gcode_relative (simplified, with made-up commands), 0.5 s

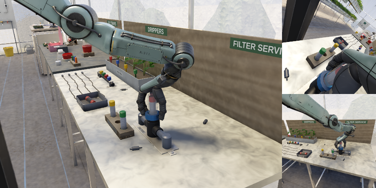R 585 211 100, 0 1 -100, -89 45 0, 63, tips 19 15 149, 31 97 150, 9 98 150, -13 49 79. Base. Camera 811 -627 500, -29 89 -35, 96 29 -5

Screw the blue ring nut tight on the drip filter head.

G91 G1 X-0.3 Y-0.3 Z2.0 A-0.4 B-0.1 C0.2 S37.7
M100 (thumb) 0.2 8.1 0.0
M100 (index) 0.0 -8.9 0.1
M100 (middle) 0.0 -9.0 0.1
